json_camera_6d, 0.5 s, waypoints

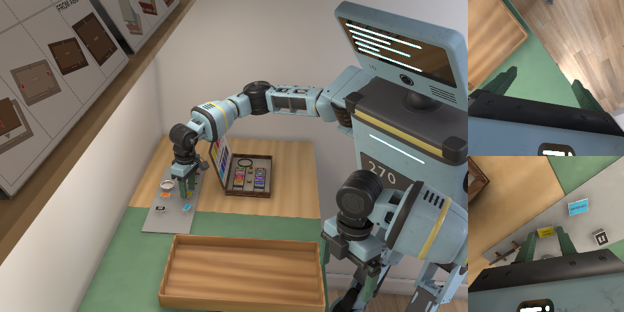R -157 116 1587, 1 85 53, -44 48 -76, 42. L 229 248 964, -1 86 51, 56 43 -71, 110. Base. Camera 949, 1 -86 -51
{"right": {"position": [-0.157, 0.116, 1.587], "rotation": [0.900, 0.224, -0.374, -0.436, 0.477, -0.763], "gripper": 0.042}, "left": {"position": [0.229, 0.248, 0.964], "rotation": [0.829, -0.282, 0.482, 0.559, 0.428, -0.710], "gripper": 0.110}, "base": [0.000, 0.000, 0.000]}

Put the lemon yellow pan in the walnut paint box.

{"right": {"position": [-0.156, 0.124, 1.592], "rotation": [0.900, 0.224, -0.374, -0.436, 0.476, -0.764], "gripper": 0.042}, "left": {"position": [0.229, 0.248, 0.964], "rotation": [0.829, -0.282, 0.482, 0.559, 0.428, -0.710], "gripper": 0.110}, "base": [0.000, 0.000, 0.000]}
